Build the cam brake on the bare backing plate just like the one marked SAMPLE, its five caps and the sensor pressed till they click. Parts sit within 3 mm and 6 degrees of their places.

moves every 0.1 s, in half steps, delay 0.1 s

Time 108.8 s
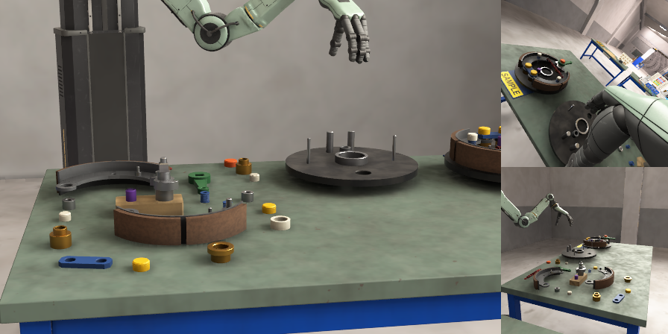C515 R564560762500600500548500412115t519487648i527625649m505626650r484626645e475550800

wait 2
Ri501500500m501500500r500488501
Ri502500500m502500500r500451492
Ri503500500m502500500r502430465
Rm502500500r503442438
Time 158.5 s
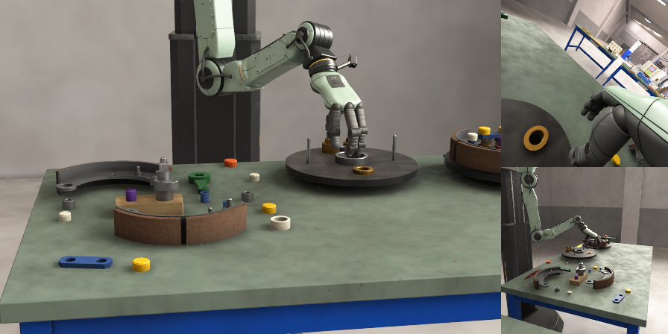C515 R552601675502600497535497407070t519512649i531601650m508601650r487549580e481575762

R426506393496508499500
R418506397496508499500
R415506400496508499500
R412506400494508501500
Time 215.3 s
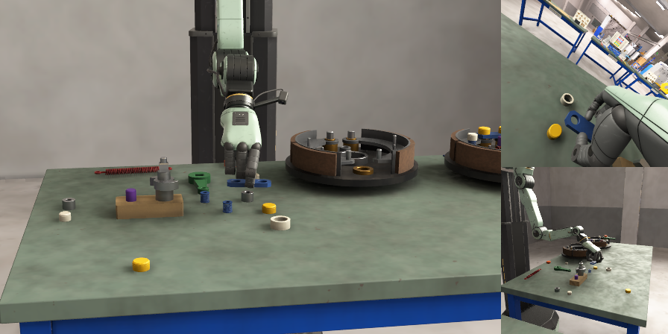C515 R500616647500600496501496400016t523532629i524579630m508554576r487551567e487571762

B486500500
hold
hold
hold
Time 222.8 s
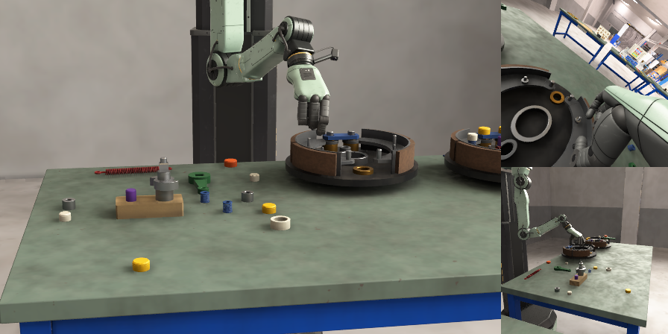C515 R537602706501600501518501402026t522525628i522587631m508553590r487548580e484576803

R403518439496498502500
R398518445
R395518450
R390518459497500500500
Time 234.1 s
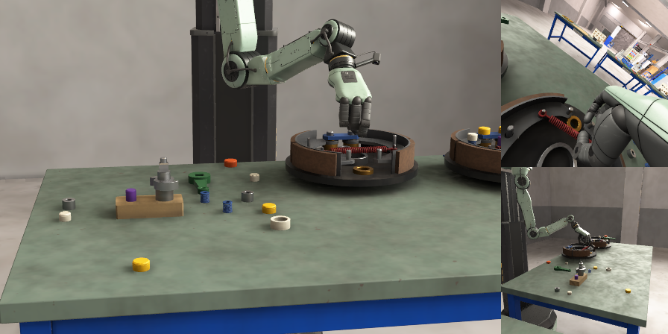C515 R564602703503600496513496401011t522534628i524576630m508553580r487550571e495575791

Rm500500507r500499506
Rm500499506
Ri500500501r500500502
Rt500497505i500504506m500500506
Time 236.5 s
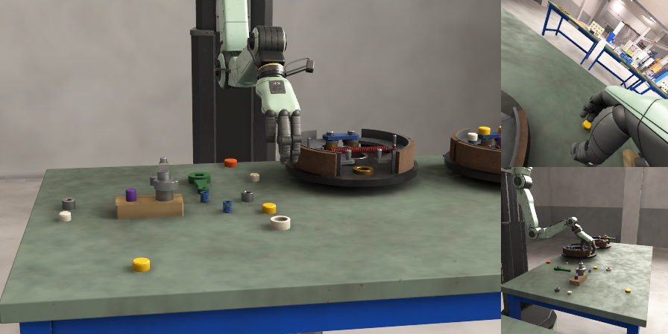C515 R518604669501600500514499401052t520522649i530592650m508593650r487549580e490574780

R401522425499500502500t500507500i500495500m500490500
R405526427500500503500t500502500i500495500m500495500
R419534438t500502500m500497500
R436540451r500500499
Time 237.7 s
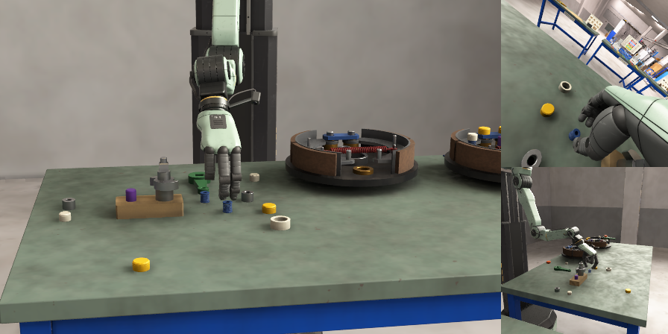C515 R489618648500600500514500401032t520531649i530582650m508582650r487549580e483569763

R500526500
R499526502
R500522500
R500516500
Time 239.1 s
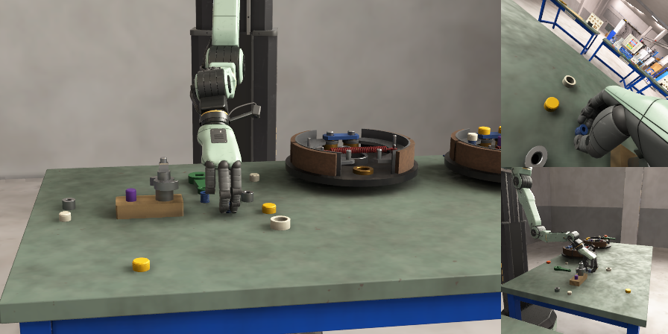C515 R489626648500600500514500401022t520536649i530576650m508577650r487549580e483569763

Rt500504500i500495500m500495500
Rt500504500i500495500m500495500
Rt500499500i500500499m500495500
R500500500t500505499i500497499m500499499r500500499
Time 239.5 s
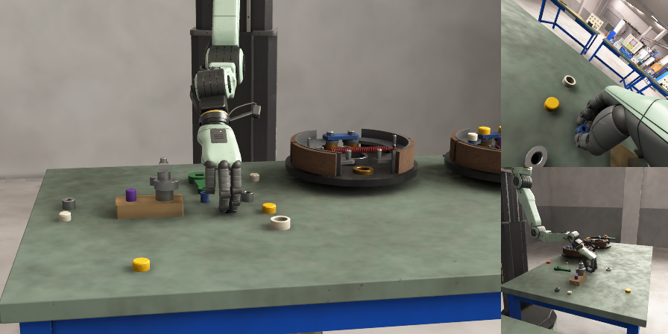C515 R489626648500600500514500401014t520538649i531572651m508572650r487549580e483569763

Rt501511497i499495498m500497498r500500496
Rm500498498
R500498500r500500496
R500492500t501510497i499495499m500495498r500500497
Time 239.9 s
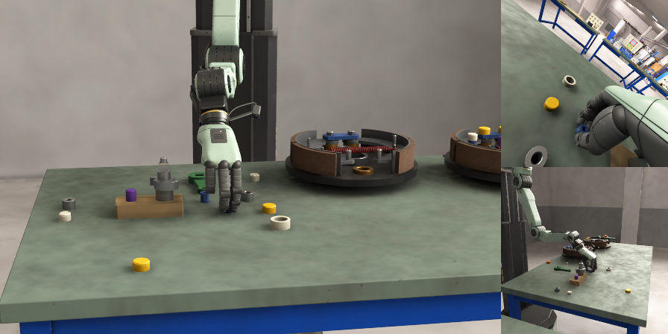C515 R489626648500600500514500401013t520539649i531571650m508571650r487549577e483569763

R500482500r500500497
R500468500t501511497i499494498r500501497
R503446502r500501497
R511418508r500501497
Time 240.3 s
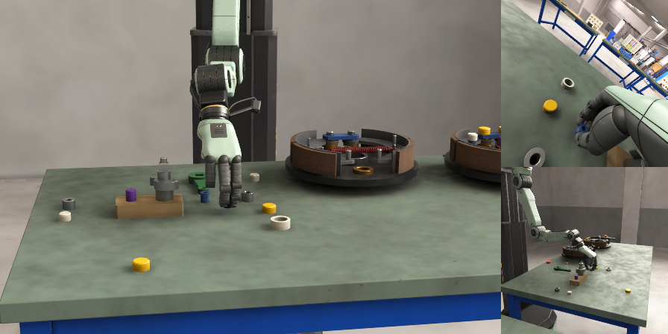C515 R489622648500600500514500401012t520540648i531571650m508571650r487549573e483569763

R533410525500502500500t501512497i499494498m499494498r500501497
R562426547t501513496i499493498r500501497
R587452564502504501500t501514496m499493497r500501498
R598474572r500501499
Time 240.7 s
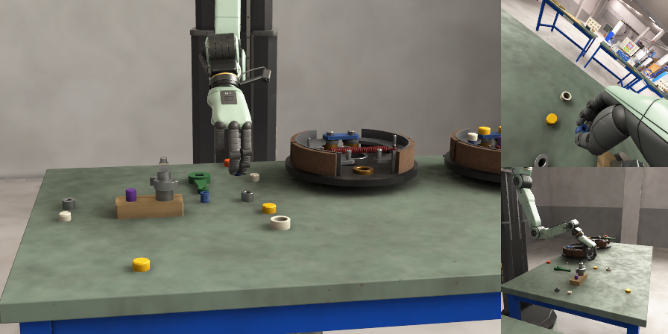C515 R496605654500600499513499401012t520540649i531571650m508571650r487551569e486570766

R603488576501504498500i498492498
R602492578501504498500t502513496
R602492578503504500500
R603492576501504498500
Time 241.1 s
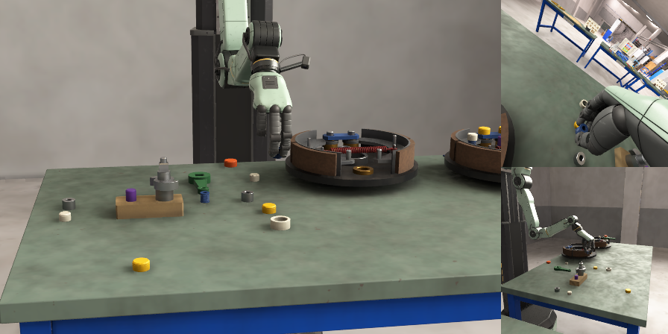C515 R519600670499600499510499400011t519540648i531571650m507570649r487551568e491573778

R603492576501504498500
R602492578503504500500
R600492576503504500500
R600492576501504498500
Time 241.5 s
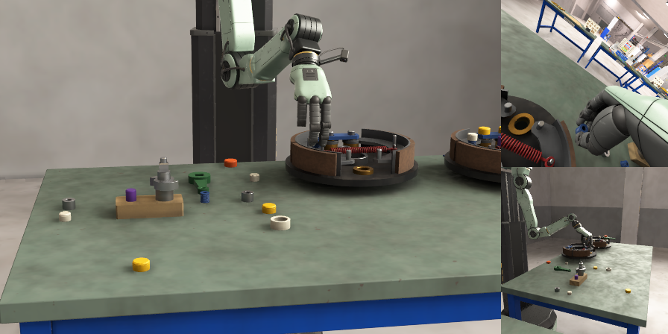C515 R541598687499600499506499400011t519541648i531571651m507570649r487551568e495574785

R603492576501504498500
R603490576501504498500
R601492575503504500500
R601492575503504500500
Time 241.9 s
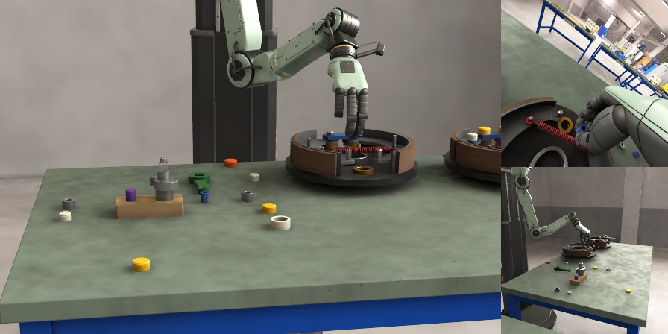C515 R564596703500600499502499400011t519541648i531571651m507570649r487551568e500574787

R594494572
R583500563501502498500
R562510545
R532520524
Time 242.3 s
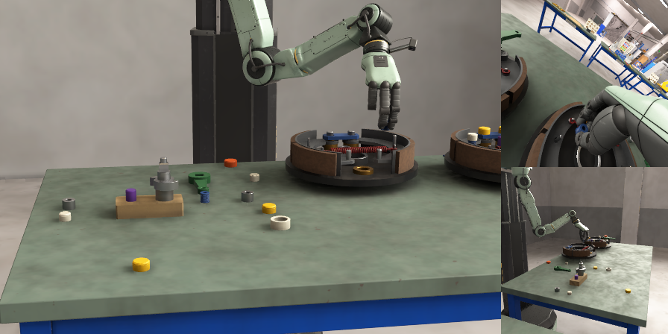C515 R585595718500600499499499400011t519541648i531571651m507570649r487551568e511572787

R511520508
hold
R500502500500502500500
Ri498491496m501495498
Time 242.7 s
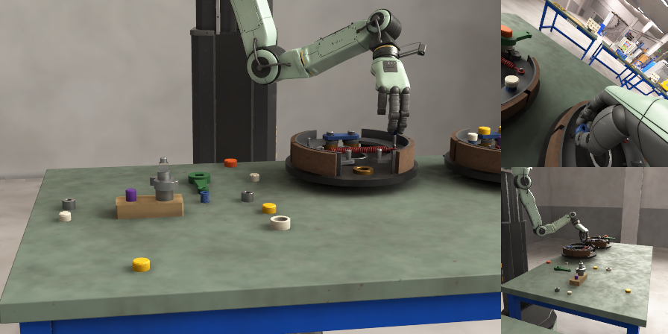C515 R589599722500600500499500400011t519541648i531571651m507570649r487551568e512571788

hold
hold
R498498499501498498500
R500502500
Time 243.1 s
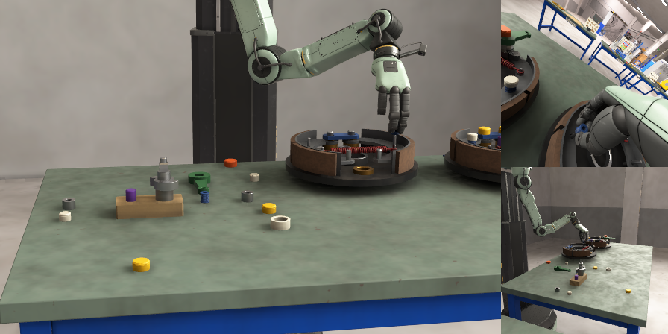C515 R589599722500600499498499400011t519540648i531570650m508570649r487551568e513571788

R500506500
R500510500
R500510500
R500510500
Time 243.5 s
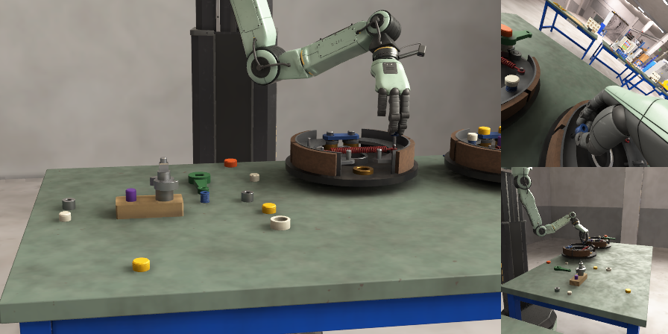C515 R589600722500600500499500400011t519540648i531570650m508570649r487551568e512571788

R500510500
R500510500
R500508500
R500508500
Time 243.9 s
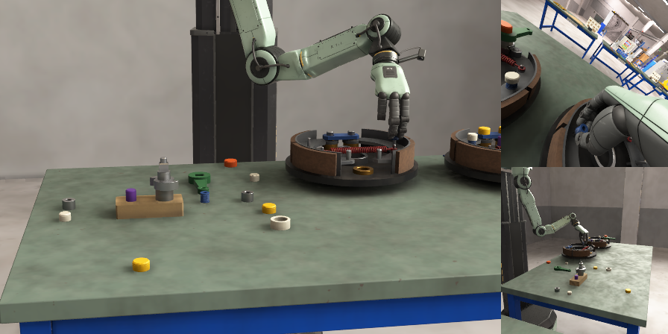C515 R589603722500600500499500400011t519540648i531570650m508570649r487551568e512572788

R500510500
R500510500
R500510500t503514496i499492498
R500510500
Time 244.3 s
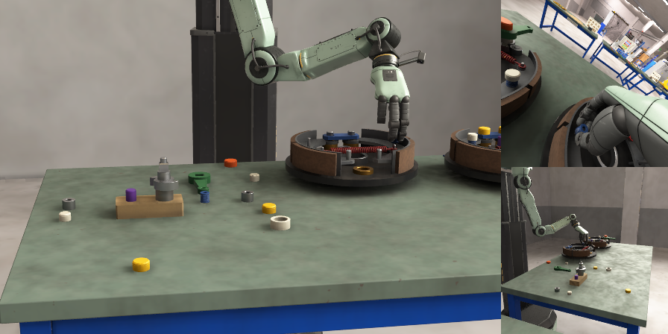C515 R589605722500600500499500400011t519540648i531570650m508570649r487551568e511572788

R500510500
R500510500
R500510500
R500508500
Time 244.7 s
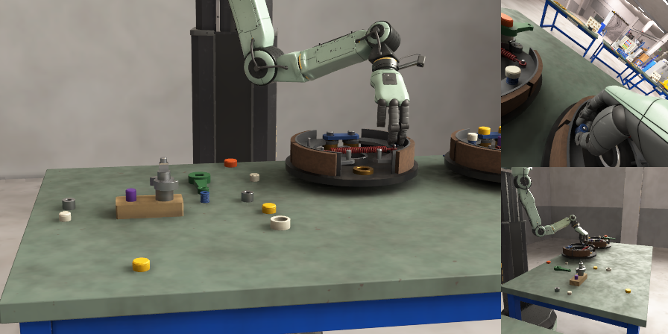C515 R589607722500600500499500400011t520540648i531570650m508570649r487551568e510572789

hold
hold
Rt502507498i499496499m500497499
Rt499500500i500499500m500499500
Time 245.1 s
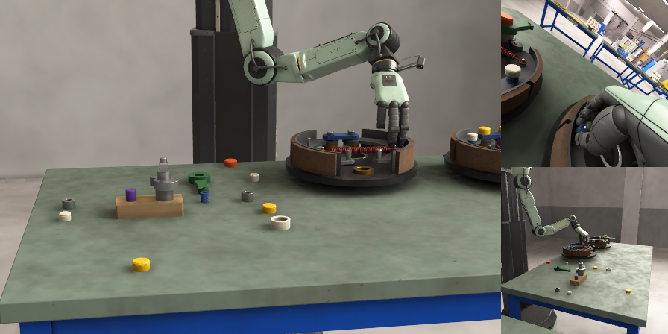C515 R589608722500600500499500400011t520540648i531570650m508570649r487551568e510572789

R500500500t500499500i500501500m500501500
R501498498
Rt500500499i500501500m500502500
Rt500499500i500501500
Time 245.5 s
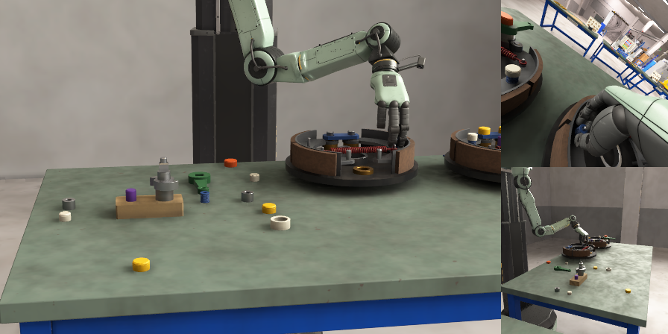C515 R589607722500600500499500400015t519538649i532572650m508572650r487551568e510572789

Rt500496500i500505500m500506500r500500501
Rt500494500i499507500m500507500r500498505
Rt500496500m500505500r500499506
Rt500499500r500499506
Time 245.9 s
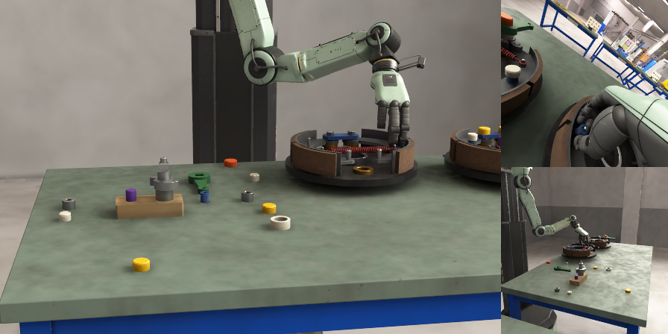C515 R590607722500600500499500400026t519533649i531577650m508578650r487550571e510572789

R497494500i500502500m500501500r500499506
R496474499t500498500i500503499m500503500r500498505
R483456492r500499504
R454452475i500502500
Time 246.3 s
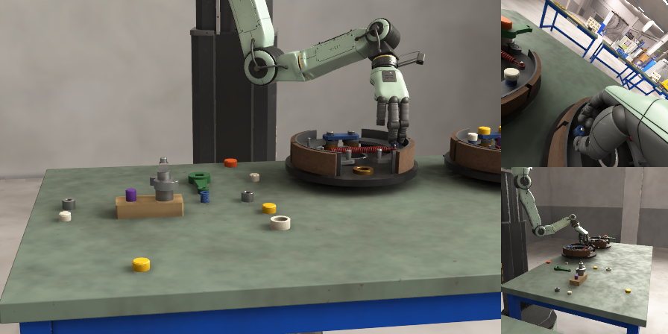C515 R589603721501600500499500400030t519532649i531580650m508581650r487548578e511572788

R422462461502498501500
R400482449502496501500
R390498443499496502500
R388504442499496502500
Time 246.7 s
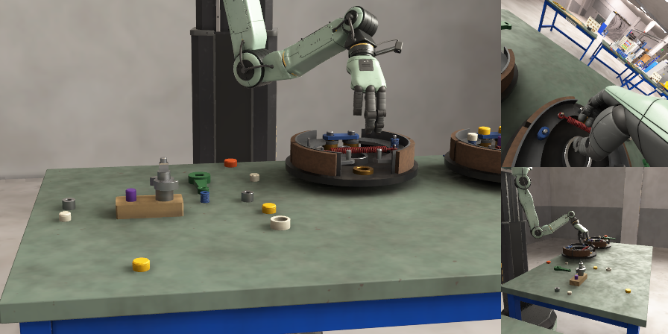C515 R570597712500600501501501400032t519531649i531582650m508582650r487548580e503573788

R387506444499496502500
R388506442499496502500
R388506442499496502500
R390506443499496502500
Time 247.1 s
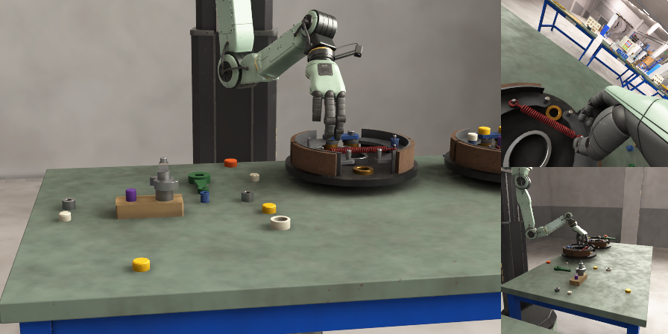C515 R545598700500600501505501400032t519531649i531582650m508582650r487548580e492575792

R391506445497496500500
R393506446497496500500
R393504446499498502500
R391504445499498502500
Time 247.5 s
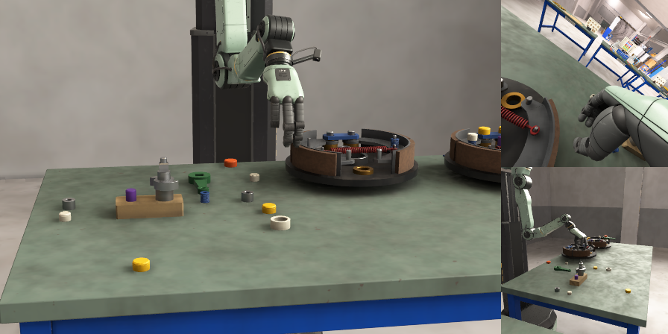C515 R521599688500600500509500400032t519531649i531582650m508582650r487548580e488576793

R390506443499496502500
R388506442499496502500
R388508442499496502500
R390518443499496502500
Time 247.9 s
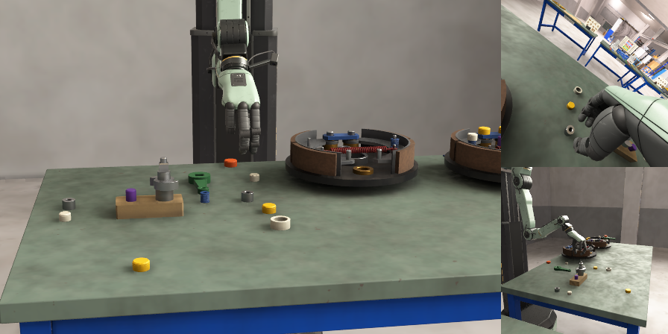C515 R496601676501600501512500401032t519531649i531582650m508582650r487548580e486575786

R399532448
R428554463499498502500
R460568480
R485560493
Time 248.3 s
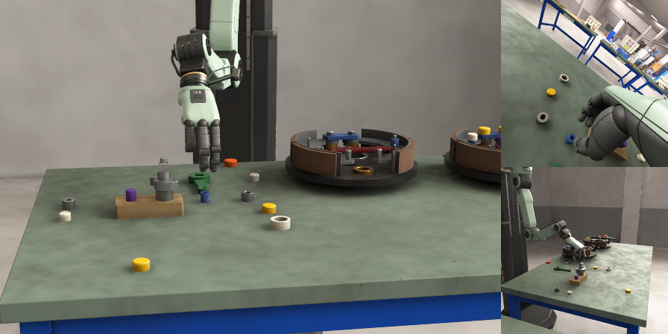C515 R476610666501600501515501401032t519531649i531582650m508582650r487548580e481573778

R498542499
R503522500
R502508501
hold
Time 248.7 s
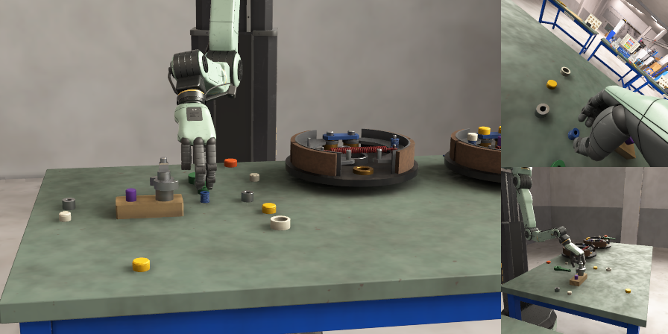C515 R475618666500600500514500401032t519531649i531582650m508582650r487548580e481573778

hold
hold
hold
R503512500
R504524498
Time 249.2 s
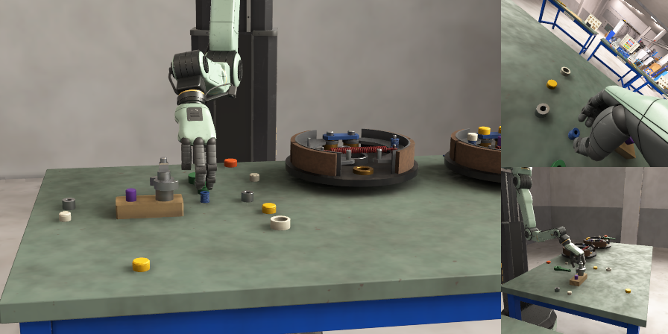C515 R475618666500600500514500401032t519531649i531582650m508582650r487548580e481573779

R504530498
R501528498
R500522500
R499516502
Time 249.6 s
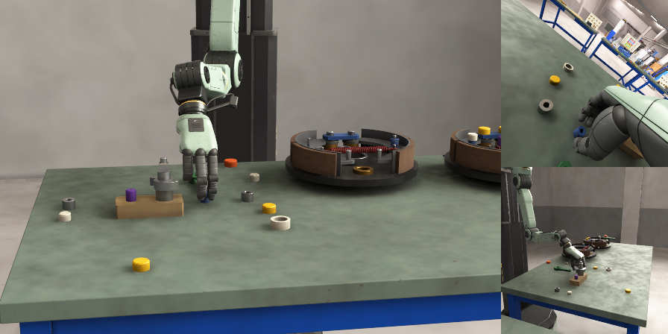C515 R476624665500600500514500401032t519531649i531582650m508582650r487548580e481573779

R500508500
R500502500
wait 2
Rt501504500i500496500m500497500
Rt501505500i500495500m500495500
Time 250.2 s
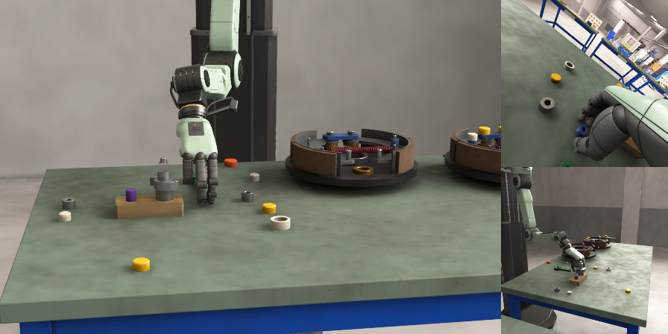C515 R476626666500600500514500401032t519531649i531582650m508582650r487548580e481574779

Rt500505500i500494500m500495500
Rt500504500i500494500m500495500
Rt500504500i500494500m500495500
Rt500504500i500494500m500495500
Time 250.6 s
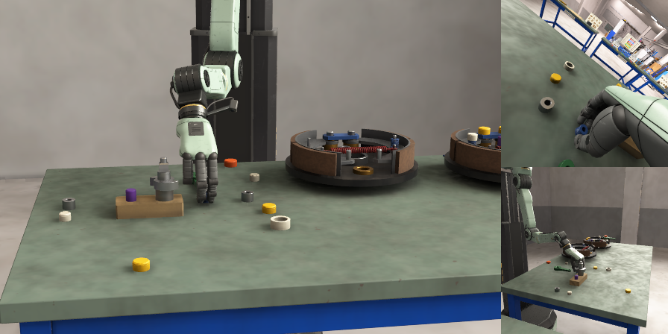C515 R476626666500600500514500401019t520537649i531574650m508575650r487548580e481574779

Rt500504500i500494500m500495500
Rt500499500i500499500m500495500
Rt500505499i499497499m500498499
Rt501511497i499495498m499497498r500500497
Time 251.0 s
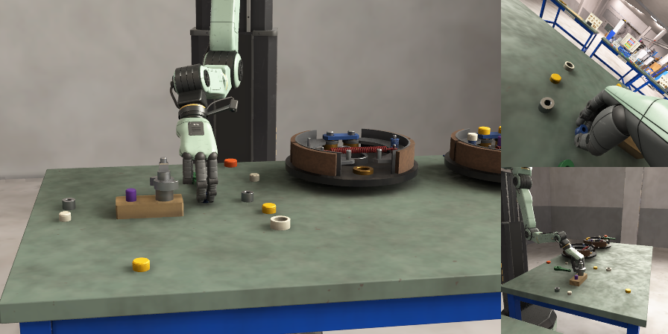C515 R476626666500600500514500401015t519537649i531570651m508571650r487548580e481574779

Rr500500496
hold
R500498500t501510497i499494498m500495498r500500497
R500492500r500500497
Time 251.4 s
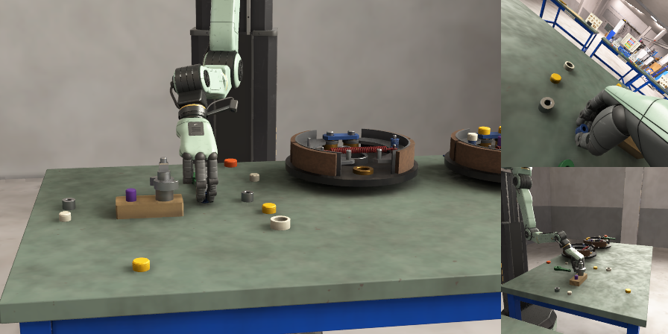C515 R476626666500600500514500401012t519540648i531570650m508571650r487549576e481574779

R503484502t501510497r500500497
R510474507500498500500r500501497
R527466523r500501497
R554460544500496500500
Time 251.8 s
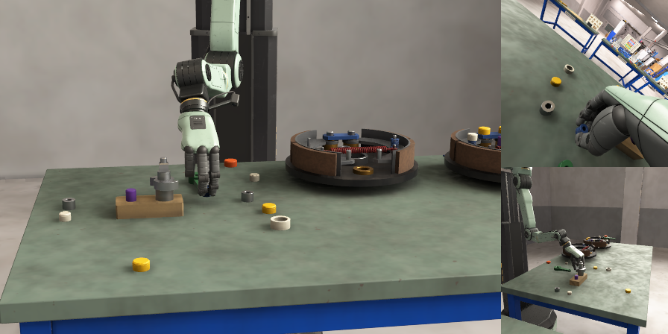C515 R478621667500600500515500401012t519540648i531570650m508571650r487549572e481574780

R577458561500492500500t502511497i498493498r500501497
R588458570503490500500t502512497m500494498
R593458573503492500500t502514496i498492497r500501498
R591458575501492498500r500501499
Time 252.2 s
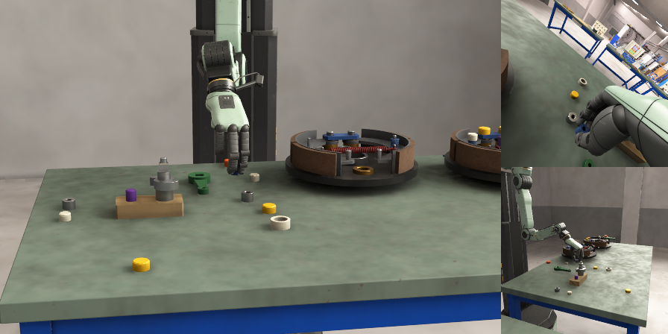C515 R495612680499600500520500402012t519540648i531570650m508571650r487550568e485575791

R591460575501490498500m500494497
R593460573501490498500
R593460573501490498500
R591460575502492497500
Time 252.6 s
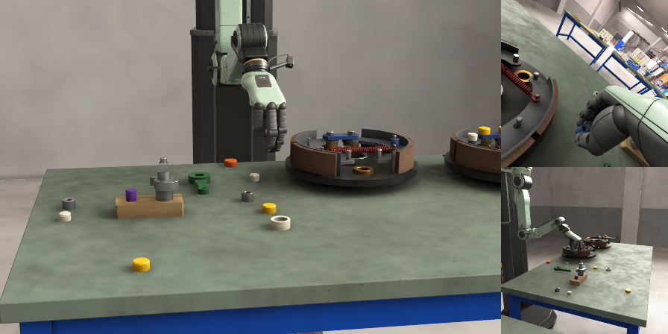C515 R515603696499600499527499404011t519540648i531570650m508570649r487551568e485576802

R587464571504492498500
R577474561503492500500
R557490544501494498500
R533510525502496497500
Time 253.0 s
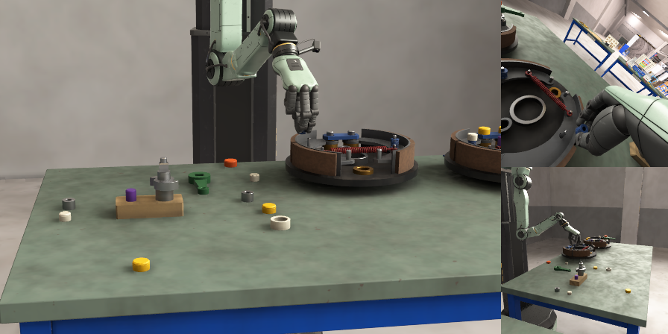C515 R533596710499600499532499405011t519540648i531570650m508570649r487551568e482576806

R514518511
R505510504t502512497i499493498m500495498
Rt501510497i499494498m500496498
hold
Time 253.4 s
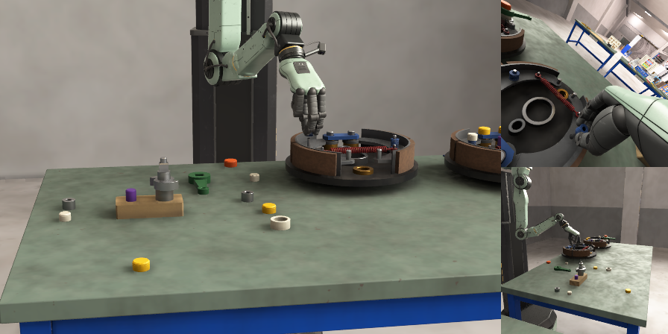C515 R536598713500600500533500406011t520540648i531570650m508570650r487551568e481576807

hold
R500502500
hold
R500504500
